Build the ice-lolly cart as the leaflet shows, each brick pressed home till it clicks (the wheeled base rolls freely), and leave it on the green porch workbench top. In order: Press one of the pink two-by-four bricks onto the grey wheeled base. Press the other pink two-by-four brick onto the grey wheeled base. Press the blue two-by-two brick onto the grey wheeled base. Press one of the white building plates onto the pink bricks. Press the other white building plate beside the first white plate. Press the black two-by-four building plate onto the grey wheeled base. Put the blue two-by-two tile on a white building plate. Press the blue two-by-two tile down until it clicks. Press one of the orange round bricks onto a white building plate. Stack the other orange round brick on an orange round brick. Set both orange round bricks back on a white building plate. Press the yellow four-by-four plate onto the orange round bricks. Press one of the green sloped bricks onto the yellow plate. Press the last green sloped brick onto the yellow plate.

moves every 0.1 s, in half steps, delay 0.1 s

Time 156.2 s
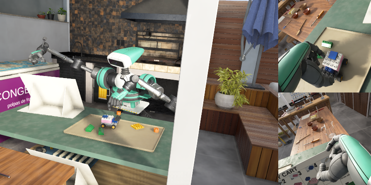C515 R322556632557557441428500430022t516521606i517573607m506544574r490540566l478539559e363569732 L469612574488598518582500558035t515489625i515421625m506456575r490460566l479461560e570604599

L507536599533548516500t500497500i500502500e550476541
L507534596534548515500t500497500e532486528
L505534592533544512500t500500499i500501500
L504534584531540508500t501490499i501511499m500500498r500500499l500500499
L504530577528538505500t500498500i499500500m500500499r500500501l501500500
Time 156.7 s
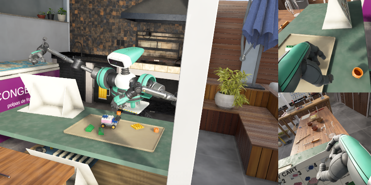C515 R322556632557557441428500430022t516521606i517573607m506544574r490540566l478539559e363569732 L471621599489587548597500522030t515485624i515423625m506456574r490460566l479461560e577602605

L503526568526534504500i500498500m500501500l501500500
L503522561523530502500m500500501r500500501l500500501
L501520550520524500500
L502516538514520501500
L502510521
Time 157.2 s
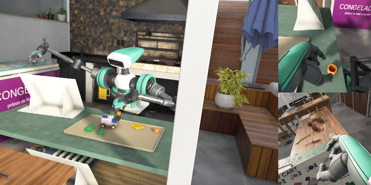C515 R322556632557557441428500430022t516521606i517573607m506544574r490540566l478539559e363569732 L472627616502576565600500496028t515483624i515423625m506456574r490460566l479461560e573610604

L500502507503504500500
hold
hold
L500516507499498502500
L498530513
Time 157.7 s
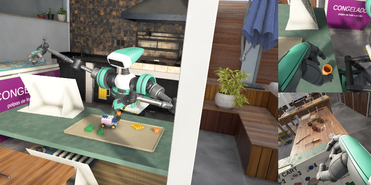C515 R322556632557557441428500430022t516521606i517573607m506544574r490540566l478539559e363569732 L472628617504574567600500493028t515483624i515423625m506456574r490460566l479461560e573611604

L498538513
L498536506500500503500
L499532502
L500524500
L500512500
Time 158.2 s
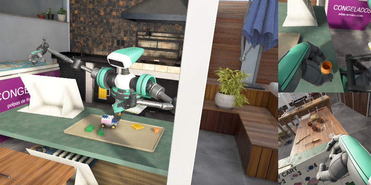C515 R322556632557557441428500430022t516521606i517573607m506544574r490540566l478539559e363569732 L472636619503574567600502494028t515483624i515423625m506456574r490460566l479461560e575612606

L500504500
hold
Lt500496500i500502500
Lt500494500i500505500
hold
Lt500495500i500505500
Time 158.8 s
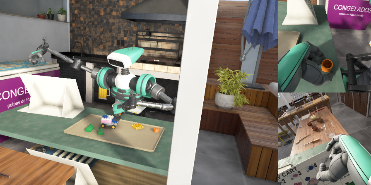C515 R322556632557557441428500430022t516521606i517573607m506544574r490540566l478539559e363569732 L472637619503574567600502494023t515479624i515426625m506456574r490460566l479461560e575612606

Lt500496500i500505500
Lt500496500
Lt500496500i500505500
Lt500499500i500501500
Lt500495499i500505499m500500499r500500499l500500499
Lt501491498i501509498m500500497r500500497l501500497
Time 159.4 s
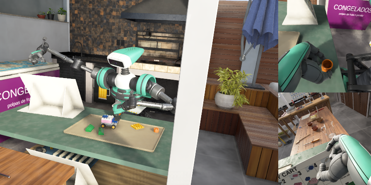C515 R322556632557557441428500430022t516521606i517573607m506544574r490540566l478539559e363569732 L472637619503574567600502494015t515474625i515431626m506456574r490460566l478461560e575612606

Lt500489497i501512497
Li501511497m500500497r500500497
Lt500488497i501512497m500500497r500500497l501500497
Lt501488497m500500497
Lm500500497r500500497
Lm500500497r500500497l500500498
hold
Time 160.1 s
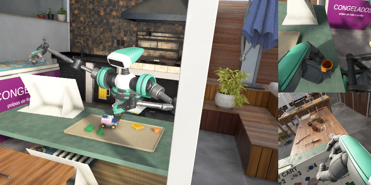C515 R322556632557557441428500430022t516521606i517573607m506544574r490540566l478539559e363569732 L472637619503574567600502494014t515474624i515432625m506456568r490460561l479461555e575612606

Lm500500497r500499497l500500498
L500492500
L500476500
L501456498497500500500m500499498r500499499l500499499
L505440494496500499500
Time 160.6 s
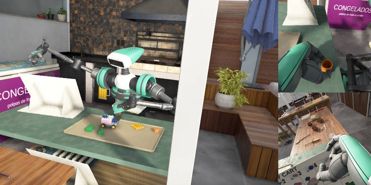C515 R322556632557557441428500430022t516521606i517573607m506544574r490540566l478539559e363569732 L472634619503574567600502494014t515474624i515432625m507456565r490460558l479461553e574612605

L509432477486498499500
L518434454472498502500r499499499l500499499
L526448433459496502500e516452502
L531468423452496502500
L531484419449496503500r500498499l500499500
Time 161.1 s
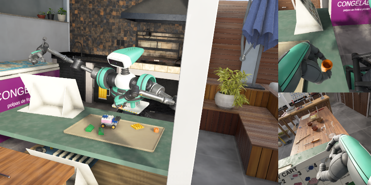C515 R322556632557557441428500430022t516521606i517573607m506544574r490540566l478539559e363569732 L475620608500587549600502496015t515474624i515432625m507455563r490458556l478459551e577602605

L532494417447496501500
L532498417447496501500
L531498419446496500500
L531498419446496500500
L531500419446496500500
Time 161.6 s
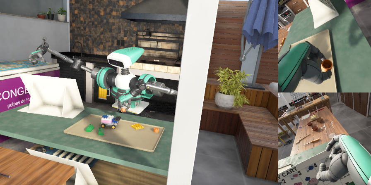C515 R322556632557557441428500430022t516521606i517573607m506544574r490540566l478539559e363569732 L483619586499600505600502498015t515474624i515432625m507455563r490457556l478458551e584585614

L531500419448494500500
L531500419448494500500
L532502417447494499500
L531502416446496500500
L530506418447494499500
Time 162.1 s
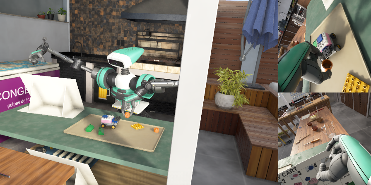C515 R322556632557557441428500430022t516521606i517573607m506544574r490540566l478539559e363569732 L492619563500592460600501502015t515474624i515432625m507455563r490457556l478458551e587571624

L530514418447494499500
L527526428454494499500
L521542444464496499500
L512550462474498498500
L507554480486500499500
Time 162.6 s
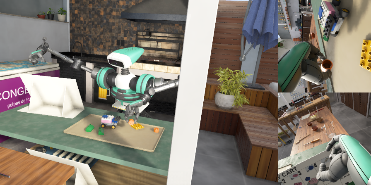C515 R322556632557557441428500430022t516521606i517573607m506544574r490540566l478539559e363569732 L498625544504570429600500505015t515474624i515432625m507455563r490457556l478458551e587570625

L501548491
L501540498497500500500
L499526502
hold
hold
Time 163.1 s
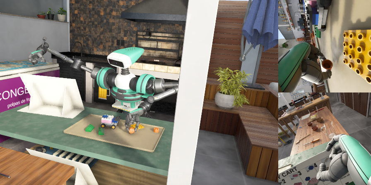C515 R322556632557557441428500430022t516521606i517573607m506544574r490540566l478539559e363569732 L499634542503567425600500505015t515474624i515432625m507455563r490457556l478458551e588575622

L500500500
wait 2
L500502500
L500506500
L501508498
L501510498
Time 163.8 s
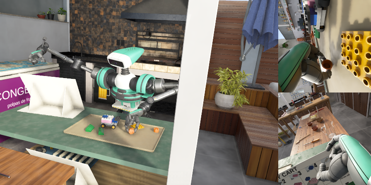C515 R322556632557557441428500430022t516521606i517573607m506544574r490540566l478539559e363569732 L499635542503567425600500505015t515474624i515432625m507455563r490457556l478458551e588576622

L500510500
L500500500
L500498500
hold
hold
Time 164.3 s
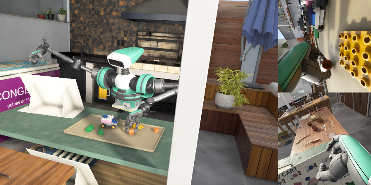C515 R322556632557557441428500430022t516521606i517573607m506544574r490540566l478539559e363569732 L499636542503567426600500505015t514473624i515432625m507455563r490457556l478458551e588576622

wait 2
Lt501490498i502511498
Lt501495499i501505499
Lt500501500i500499500
Lt500501500
Lt500502500i500498500
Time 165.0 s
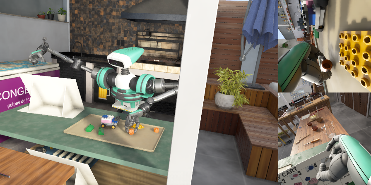C515 R322556632557557441428500430022t516521606i517573607m506544574r490540566l478539559e363569732 L499636542503567426600500505017t514475624i515430625m507455563r490457556l478458551e588576622

Lt500502500i500498500
Lt500504500i500496500
Lt501505500i500496500m500501505r500502503l501502502
Lm500502507r500504505l500501503
Lm500502508r500501505l501502506
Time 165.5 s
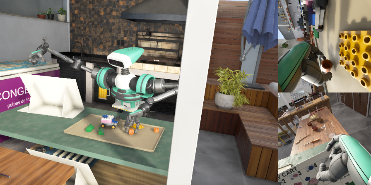C515 R322556632557557441428500430022t516521606i517573607m506544574r490540566l478539559e363569732 L499636542503567426600500505024t515480624i515426625m507456567r490459558l478460553e588576622

Lm500500506r500501503
L503498500512498501500t500501500m500499504r500500502l500500502
L502496497526498502500r500500502l500500502e484468488
L502494494538500502500m500500502r500500502e483476483
L499492492545500503500r500500502l501501503
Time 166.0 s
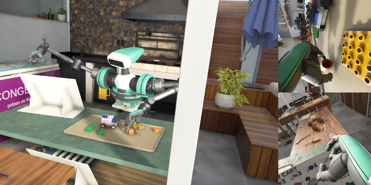C515 R322556632557557441428500430022t516521606i517573607m506544574r490540566l478539559e363569732 L499636542504577436600500506025t515481624i515425625m507456574r490459563l478461558e586572620

L499492492549500503500r500500502
L499494494551502505500r500500502
L499494494551502505500r500500502
L501494491551500505500
L503498490551500505500
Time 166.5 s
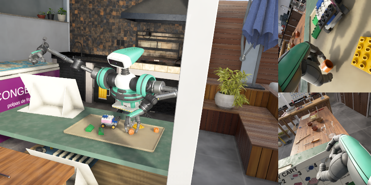C515 R322556632557557441428500430022t516521606i517573607m506544574r490540566l478539559e363569732 L499635541500597474600501506025t515481624i515425625m507457574r490460566l479461560e582593610

L503500490551500505500
L501500491550500502500
L500500493549500501500
L499500492549500501500
L500502490550500502500
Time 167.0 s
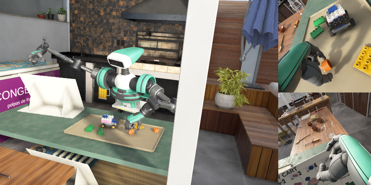C515 R322556632557557441428500430022t516521606i517573607m506544574r490540566l478539559e363569732 L499635541497598517600502506025t515481624i515425625m507457574r490460566l479461560e567612598

L500502490550500502500
L501504491550500502500
L501504491548500502500
L501504491549500503500
L500504493543500502500
